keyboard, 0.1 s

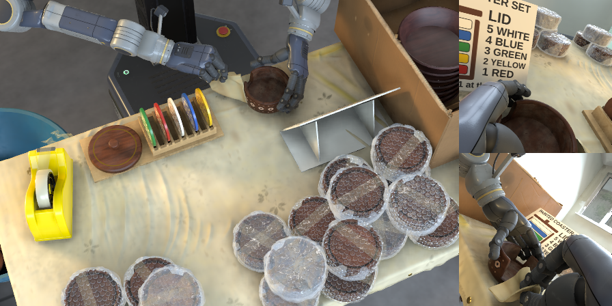R -41 1354 1006, 59 80 -12, 76 -60 -24, 0, tips 18 36 125, 25 46 124, 7 45 124, -10 43 55, -22 42 50. L 62 1370 986, -74 57 -36, -44 0 90, 96, tips 15 23 117, 21 -117 118, 4 -118 118, -12 -119 114, -27 -114 95. Camera 1408, -2 86 51, 100 2 0

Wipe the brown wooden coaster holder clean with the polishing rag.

R> d7 r5 s6 k2 e1 j2 L> f1 thumb 0 -5 3 index 0 5 3 middle 0 4 2 ring 0 4 2 little 0 4 3
